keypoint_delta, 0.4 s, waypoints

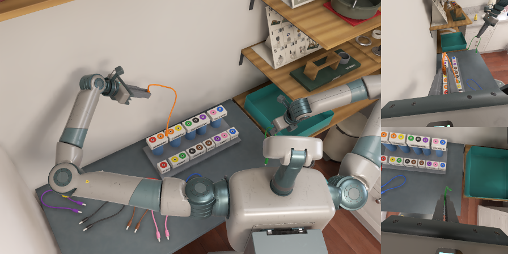R 415 1259 986, -16 94 30, 88 -1 48, 5. L -144 1069 1020, 65 62 44, 56 0 -83, 12. Base. Camera 1559, 3 78 62, 100 -3 0

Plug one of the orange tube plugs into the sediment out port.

R499500500496500498504500502 L499501500494499508507499489 B500501500
